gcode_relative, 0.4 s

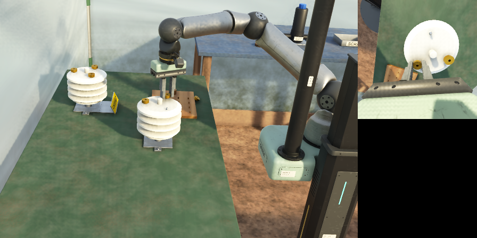R 83 566 164, 0 0 -100, -44 90 0, 22. Base. Camera -1235 608 774, 88 -6 -47, -3 -100 6

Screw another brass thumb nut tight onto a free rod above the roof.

G91 G1 X0.0 Y0.0 Z0.0 A0.1 B0.1 C-51.2 S0.0
